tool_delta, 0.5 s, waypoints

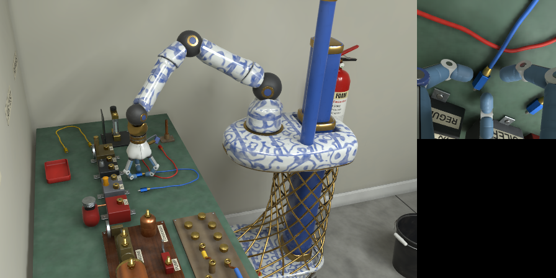R -233 921 1380, 0 100 0, 34 0 -94, 38, tips 0 -27 132, 23 13 133, -23 14 132. Base. Camera 1750, 1 48 88, 100 -2 0

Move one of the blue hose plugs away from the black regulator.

R500500510500500500496t500501500i498499500m502499500 B500500500
